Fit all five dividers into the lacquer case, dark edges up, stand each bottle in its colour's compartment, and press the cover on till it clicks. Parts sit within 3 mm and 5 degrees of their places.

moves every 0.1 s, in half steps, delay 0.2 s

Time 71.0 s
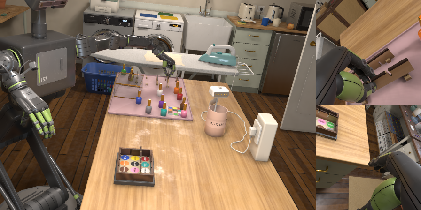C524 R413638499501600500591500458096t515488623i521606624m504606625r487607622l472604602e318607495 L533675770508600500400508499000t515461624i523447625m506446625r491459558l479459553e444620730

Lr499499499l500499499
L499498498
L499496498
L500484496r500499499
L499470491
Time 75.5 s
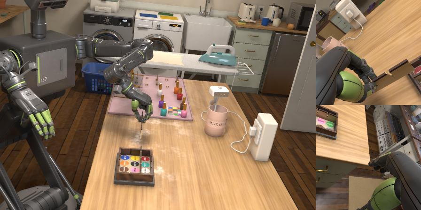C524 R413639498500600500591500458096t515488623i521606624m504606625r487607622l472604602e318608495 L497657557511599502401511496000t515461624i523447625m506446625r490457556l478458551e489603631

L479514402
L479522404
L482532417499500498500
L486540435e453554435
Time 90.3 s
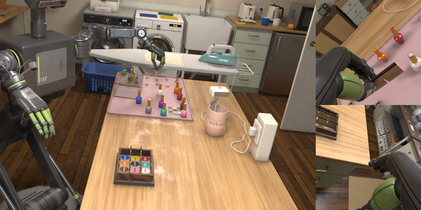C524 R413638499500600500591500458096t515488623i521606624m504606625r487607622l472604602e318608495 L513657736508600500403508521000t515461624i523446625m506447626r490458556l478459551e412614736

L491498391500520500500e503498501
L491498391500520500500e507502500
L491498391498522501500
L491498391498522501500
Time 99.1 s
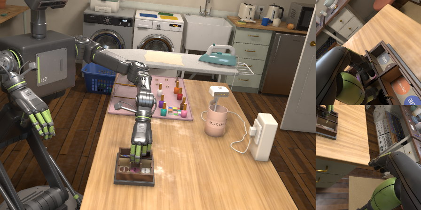C524 R413638498500600500591500458096t515488623i521606624m504606625r487607622l472604602e318608495 L496678527502600494502506600020t515471625i523437625m507436625r490459561l479460556e488629629

L503450515500498500500r500500502e509468511
L506438532500494500500t500501500i500499500m500499500r500500502
L511442562501488497500l500500501
L517456589501484497500r500500502
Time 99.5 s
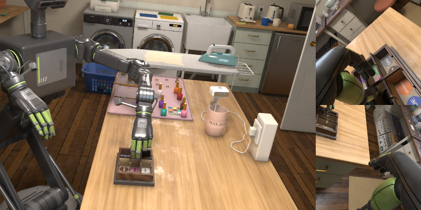C524 R413639498500600500591500458096t515488623i521606624m504606625r487607622l472604602e318608495 L497669530503600494500506600020t515471624i523436625m507436625r490459563l478460558e490623632

L521470603502482499500
L522480607502480499500
L522488607502480496500r500501501l501501501e504486595
L524492606502480496500e498486599
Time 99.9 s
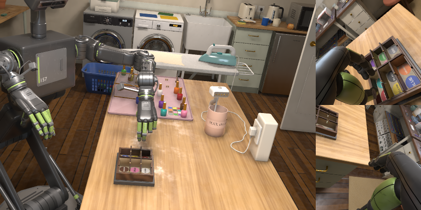C524 R414638498501600500591500458096t515488623i521606624m504606625r487607622l472604602e318608495 L501662548505600495488506599021t515471624i523435625m507435625r490459565l478460559e494619653

L524496606503480498500e491490596
L522498607502480499500
L521496606501480497500
L522500607502480496500
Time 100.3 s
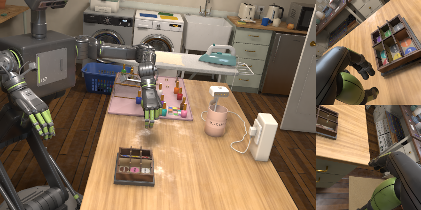C524 R413639498500600500591500458096t515488623i521606624m504606625r487607622l472604602e318608495 L506660571509600497473505596022t515471624i523435625m507435625r490460566l479461560e492617675

L522498605503480498500
L522498605503480498500
L522498605502480496500
L522498605501480497500
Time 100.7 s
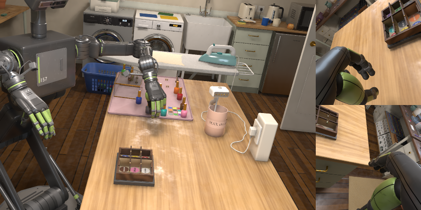C524 R414638498500600500591500458096t515488623i521606624m504606625r487607622l472604602e318608495 L511660595512599499459505591022t515471624i523435625m507435625r490460566l479461560e484616695

L522498605502480499500
L522498605503480498500
L522500605503480498500
L522500605503480498500
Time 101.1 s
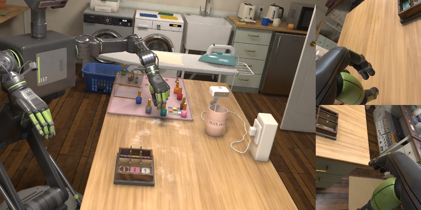C524 R414638498500600500591500458096t515488623i521606624m504606625r487607622l472604602e318608495 L516660618514599502445506583022t515471624i523435625m507435625r490460566l479461560e472615712

L521498603502480496500
L521498603502480496500
L524498604503480498500
L524498604503480498500e445498533
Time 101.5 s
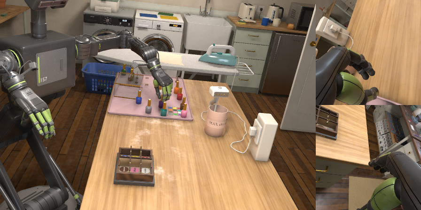C524 R414638498500600500591500458096t515488623i521606624m504606625r487607622l472604602e318608495 L521660641515599506433506574022t515471624i523435625m507435625r490460566l479461560e458613723

L524498604503480498500e446502530
L524498604503480498500
L524498604503480498500
L522500605503480498500
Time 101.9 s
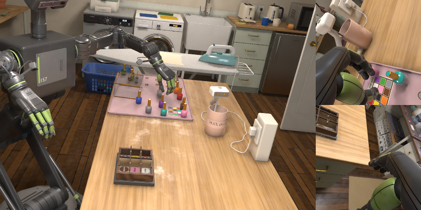C524 R413638498501600500591500458096t515488623i521606624m504606625r487607622l472604602e318608495 L527660668516598511421506562022t515471624i523435625m507435625r490460566l479461560e446612730

L524498604503480498500
L524498604503480498500e470500510
L524498604503480498500e477506508
L523498602503478498500
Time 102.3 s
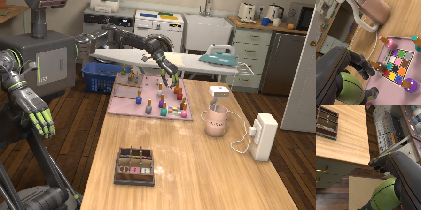C524 R413638499501600500591500458096t515488623i521606624m504606625r487607622l472604602e318608495 L531660688515598515414505551022t515471624i523435625m507435625r490460566l479461560e438611732

L525498601503478498500
L525500601503480498500
L524498604503480498500
L524498604505480497500
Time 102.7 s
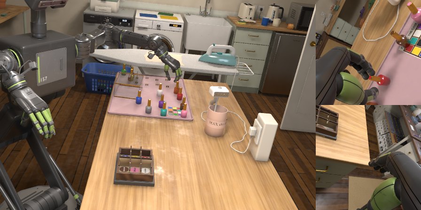C524 R413638499501600500591500458096t515488623i521606624m504606625r487607622l472604602e318608495 L536660712514597519407506536022t515471624i523435625m507435625r490460566l479461560e436611733

L525498601505480497500
L525500601503480498500e518512495
L525504601503480498500
L525508601505478497500
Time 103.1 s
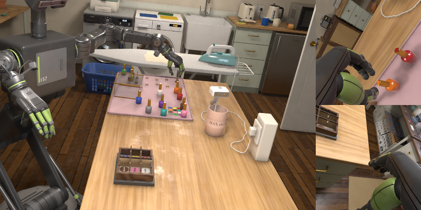C524 R413638499501600500591500458096t515488623i521606624m504606625r487607622l472604602e318608495 L541660735512596524403507522022t515471624i523435625m507435625r490460566l479461560e438612732

L525514601506480498500
L523522597504480500500
L521536584503482498500
L517544567503486498500
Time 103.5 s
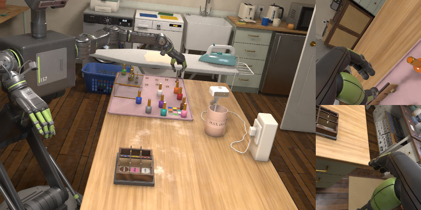C524 R413638499501600500591500458096t515488623i521606624m504606625r487607622l472604602e318608495 L546663758509596527400507507022t515471624i523435625m507435625r490460566l479461560e448613729

L512538540503492498500
L505526516
L499514503
hold
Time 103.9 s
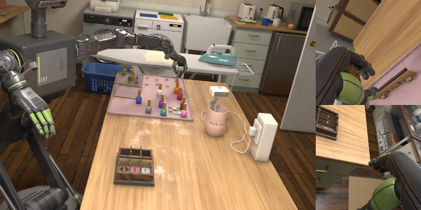C524 R414638499500600500591500458096t515488623i521606624m504606625r487607622l472604602e318608495 L549673771507595529400508498022t515471624i523435625m507435625r490460566l479461560e456615724

hold
hold
hold
hold
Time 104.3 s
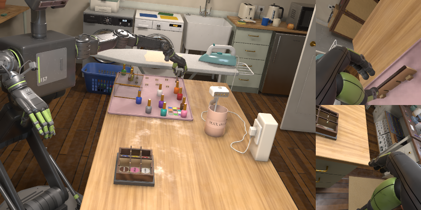C524 R414638499500600500591500458096t515488623i521606624m504606625r487607622l472604602e318608495 L549673771507595530400508498022t515471624i523435625m507435625r490460566l479461560e457615724

L500498496
L499496491
hold
hold
hold
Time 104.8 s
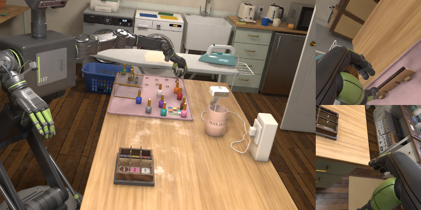C524 R414638499500600500591500458096t515488623i521606624m504606625r487607622l472604602e318608495 L549673770507595530400508498022t515471624i523435625m507435625r490460566l479461560e456615724

L499504498
L498514497
L496524498
L496530498t500499500m500501500
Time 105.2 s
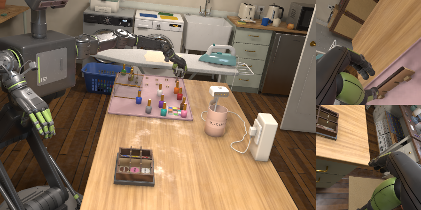C524 R414638499500600500591500458096t515488623i521606624m504606625r487607622l472604602e318608495 L549675770507595530400508498022t515471624i523435625m507435625r490460566l479461560e456615724

L498524497t501495499i500501500m500503499r500500499l500500499
L501516497t500498500i500502500m500502500r499500500l500499500
L499506498t500496499i500501500m500502499
Lt500501500i500501500m499500500r500500501
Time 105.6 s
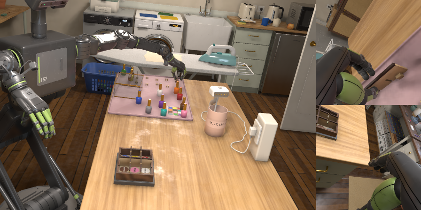C524 R414638499500600500591500458096t515488623i521606624m504606625r487607622l472604602e318608495 L549681770507595530400508498017t515469624i523436625m507437625r490460566l479461559e458616723

Lt500497500m500502500r500499500
Li500503501m500504501
Li500504500l500501500
L499498498t500497500i500505500m500505500
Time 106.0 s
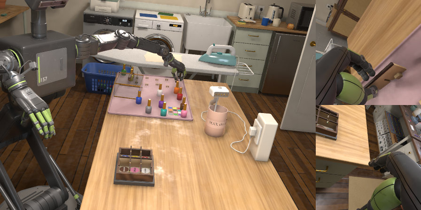C524 R414638499500600500591500458096t515488623i521606624m504606625r487607622l472604602e318608495 L549681770507595530400508498013t515466624i523438626m506440626r490459566l479460560e458616723

Lt500497501i500506500m500506500r500501500
Lt500497500m500506499
Lt500496500i500505500m500506500
Lt500495500i500506500
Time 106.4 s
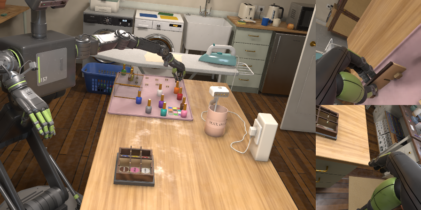C524 R414638499500600500591500458096t515488623i521606624m504606625r487607622l472604602e318608495 L549681770507595530400508498005t515464625i524443626m507445626r490460566l478461560e458616723

Lt500496499i500502499m500501499
Lt501492497i499503498m499503497r500499498l501499498
Lt501488495i499504497m499505496r500500497
L499496498t501489496i499504498l501499497
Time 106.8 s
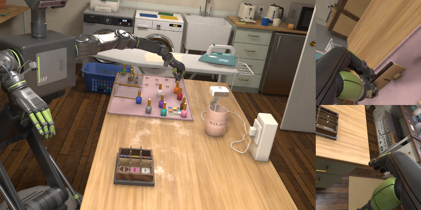C524 R414638499500600500591500458096t515488623i521606624m504606625r487607622l472604602e318608495 L549681770507595530400508499001t515462624i523447625m506446625r490460565l479461559e458616723

L499490498m500507497r500500497l501500497
L499484498r500500497
L499478498l500500498
L499472498r500500497l500500498
